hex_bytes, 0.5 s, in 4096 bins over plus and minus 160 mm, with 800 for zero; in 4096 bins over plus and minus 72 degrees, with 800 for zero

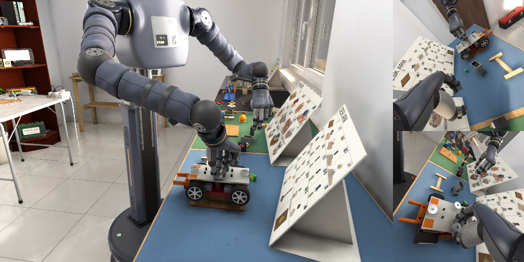R 59 362 668, -1 100 -1, 52 1 86, 16, tips 14 33 123, 24 64 125, 5 64 124, -9 40 59, -21 39 53. L 231 321 988, 0 100 0, 7 0 100, 37, tips 14 -20 125, 23 -73 125, 7 -73 125, -10 -40 66, -21 -39 59. Base. Camera 1216, 0 33 94, 100 0 0

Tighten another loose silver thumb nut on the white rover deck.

80E8018057F9808CD7FBF7FB7A083681082981580D82B8127F480B7E67FA8147EA8008008008008008009C1800800800800800800800800800800800800800800800800800800
